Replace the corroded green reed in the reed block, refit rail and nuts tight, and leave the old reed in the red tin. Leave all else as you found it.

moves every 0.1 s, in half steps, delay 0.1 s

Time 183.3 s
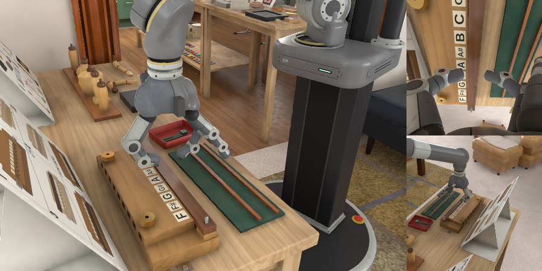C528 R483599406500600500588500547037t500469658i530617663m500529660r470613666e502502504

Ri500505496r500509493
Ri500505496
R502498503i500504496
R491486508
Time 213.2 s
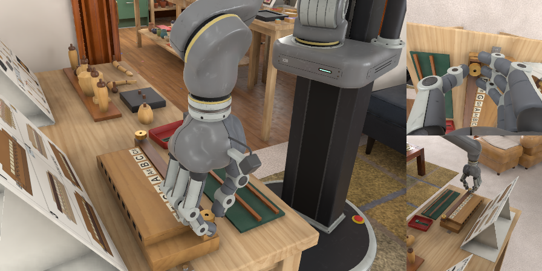C528 R501601370500600500410500456021t500478676i530515676m500523678r470515676e548492455

R501500502500604500500
R502500503501604502500
R502500503501606502500
R499500503500606500500t500509497
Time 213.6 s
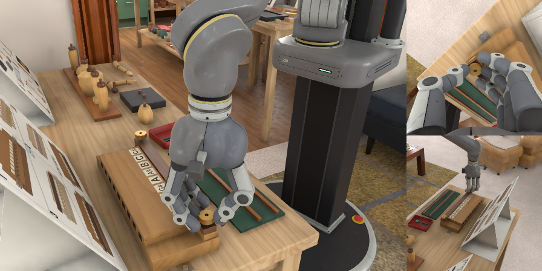C528 R501601370500600500406500535021t500479675i530515676m500523678r470514676e553492452

R500500504500588500500t500507498i500501501m500491498r500501501
R500500504500546500500t500506499m500492498r500502501
Rt500505499i500502501
Rt500504499m500493498r500502501
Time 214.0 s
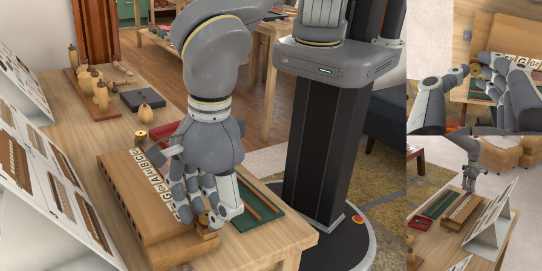C528 R501601370500600500444500583022t500479676i530515677m500524679r470515677e557493450

R503500505501500502500t500503499i500502500r500502500
Rt500502499i500502500m500494498r500503500
Rt500502499i500502500m500495498r500502500
hold
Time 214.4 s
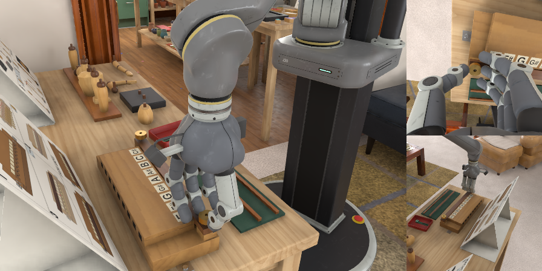C528 R501601370500600500444500583022t500478676i530517677m500523679r470517677e557493450

hold
R502500503500498500500t500502500m500498500
R502500503500492500500t500499500m500501500
R502502503498468501500t500498500i500501500m500502500r500502500
